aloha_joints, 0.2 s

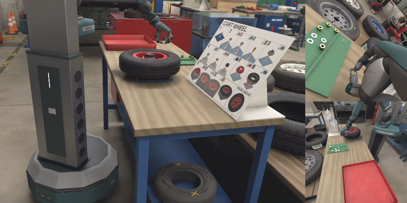R joints 62 31 123 -13 1, 315 -450 930, 2 -2 -100, 45 -89 3, 6, tips 18 31 107, 18 61 109, 6 44 64. Torso joints 684. Base. Camera -1268 -971 1261, 87 31 -39, 36 -93 5
[1.085, 0.549, 2.141, -0.223, 0.019, 0.06, 0.018, 0.031, 0.107, 0.018, 0.061, 0.109, 0.006, 0.044, 0.064, 0.684, 0.000, 0.000, 0.000]

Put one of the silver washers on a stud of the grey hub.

[1.181, 0.435, 2.223, -0.199, 0.042, 0.00, 0.017, 0.033, 0.105, 0.019, 0.057, 0.106, 0.006, 0.044, 0.065, 0.684, 0.000, 0.000, 0.000]
